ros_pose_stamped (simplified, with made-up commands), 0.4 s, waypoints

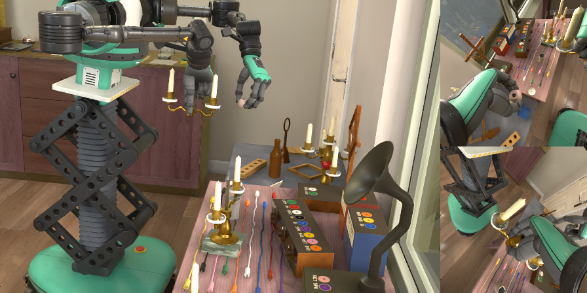R 352 -265 316, 1 -15 -99, -20 97 -15, 17, tips 15 30 124, 24 61 126, 7 62 126, -10 43 55, -22 42 51. L 474 -105 311, -29 -10 -95, -78 60 17, 26, tips 15 -26 124, 23 -66 125, 7 -67 125, -10 -43 56, -22 -42 51. Base. Camera 692 -1665 703, -17 93 -32, 98 20 6
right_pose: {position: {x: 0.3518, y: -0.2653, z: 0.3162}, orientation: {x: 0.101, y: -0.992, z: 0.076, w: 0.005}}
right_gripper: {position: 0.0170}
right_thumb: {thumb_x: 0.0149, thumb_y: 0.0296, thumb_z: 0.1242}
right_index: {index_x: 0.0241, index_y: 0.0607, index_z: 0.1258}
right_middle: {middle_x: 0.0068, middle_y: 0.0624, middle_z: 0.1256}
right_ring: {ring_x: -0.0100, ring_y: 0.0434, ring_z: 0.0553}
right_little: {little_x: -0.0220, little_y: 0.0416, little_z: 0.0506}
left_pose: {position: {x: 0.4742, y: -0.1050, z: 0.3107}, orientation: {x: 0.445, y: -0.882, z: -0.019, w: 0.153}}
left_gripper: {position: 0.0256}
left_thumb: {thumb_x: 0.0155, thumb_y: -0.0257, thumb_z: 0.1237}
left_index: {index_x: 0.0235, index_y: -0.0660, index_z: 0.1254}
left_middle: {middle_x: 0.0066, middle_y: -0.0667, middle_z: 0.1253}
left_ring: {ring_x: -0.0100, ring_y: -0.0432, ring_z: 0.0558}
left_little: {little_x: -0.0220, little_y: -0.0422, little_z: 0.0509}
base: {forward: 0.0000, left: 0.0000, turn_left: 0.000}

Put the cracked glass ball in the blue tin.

right_pose: {position: {x: 0.3520, y: -0.2665, z: 0.3169}, orientation: {x: 0.101, y: -0.992, z: 0.074, w: 0.005}}
right_gripper: {position: 0.0018}
right_thumb: {thumb_x: 0.0165, thumb_y: 0.0423, thumb_z: 0.1205}
right_index: {index_x: 0.0225, index_y: 0.0535, index_z: 0.1237}
right_middle: {middle_x: 0.0064, middle_y: 0.0549, middle_z: 0.1222}
right_ring: {ring_x: -0.0101, ring_y: 0.0436, ring_z: 0.0552}
right_little: {little_x: -0.0214, little_y: 0.0416, little_z: 0.0514}
left_pose: {position: {x: 0.4744, y: -0.1063, z: 0.3107}, orientation: {x: 0.445, y: -0.882, z: -0.020, w: 0.153}}
left_gripper: {position: 0.0109}
left_thumb: {thumb_x: 0.0160, thumb_y: -0.0353, thumb_z: 0.1215}
left_index: {index_x: 0.0226, index_y: -0.0606, index_z: 0.1241}
left_middle: {middle_x: 0.0065, middle_y: -0.0613, middle_z: 0.1236}
left_ring: {ring_x: -0.0103, ring_y: -0.0426, ring_z: 0.0560}
left_little: {little_x: -0.0215, little_y: -0.0418, little_z: 0.0512}
base: {forward: -0.0031, left: 0.0376, turn_left: 0.000}
